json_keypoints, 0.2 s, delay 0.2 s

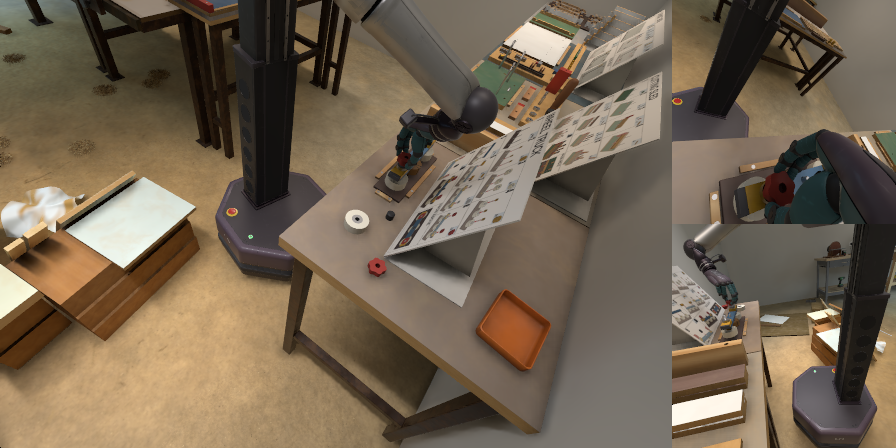R 486 23 924, 1 1 -100, -88 47 -1, 30, tips 16 23 124, 24 69 125, 6 69 125, -10 42 57, -22 41 51. Base. Camera 794 -558 1412, -39 49 -78, 62 76 17
{"arm": {"points": [485.1, 22.5, 1044.0, 508.6, 11.3, 924.2, 464.1, 35.2, 923.8], "thumb": [15.9, 23.3, 124.3], "index": [24.0, 68.6, 125.4], "middle": [5.7, 68.9, 125.2], "ring": [-9.7, 41.8, 56.6], "little": [-21.8, 41.2, 51.1]}, "base": [0.0, 0.0, 0.000]}

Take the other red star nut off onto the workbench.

{"arm": {"points": [486.7, 24.0, 1045.4, 501.4, 34.1, 925.4, 471.7, 14.1, 925.4], "thumb": [16.2, 46.3, 117.3], "index": [22.0, 58.4, 122.9], "middle": [5.8, 57.8, 121.3], "ring": [-10.7, 42.8, 55.6], "little": [-21.5, 41.4, 50.6]}, "base": [0.0, 0.1, 0.000]}
